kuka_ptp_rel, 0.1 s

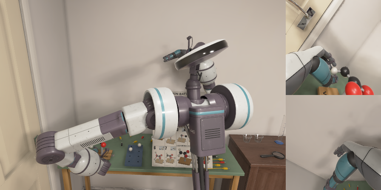R joints 80 25 -14 127 55 -100 105, 619 -55 710, 24 89 -38, 94 -31 -13, 119, tips 21 -14 152, 30 130 154, 6 130 155. L joints 21 78 -62 114 127 78 21, 529 518 100, 96 -15 -25, -22 -94 -26, 32, tips 21 -32 153, 34 -86 154, 9 -83 154. Torso joints 520. Base. Camera -761 471 926, 92 -24 -32, -25 -97 1

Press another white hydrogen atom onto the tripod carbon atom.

L: PTP_REL {A1 -0.10, A2 0.11, A3 -0.03, A4 0.04, A5 -0.05, A6 0.07, A7 0.14}
L: GRIP(35.0)
L: SET_thumb({thumb_x 0.1, thumb_y 1.7, thumb_z 0.1})
L: SET_index({index_x -0.3, index_y -1.4, index_z 0.3})
L: SET_middle({middle_x -0.2, middle_y -2.8, middle_z 0.1})
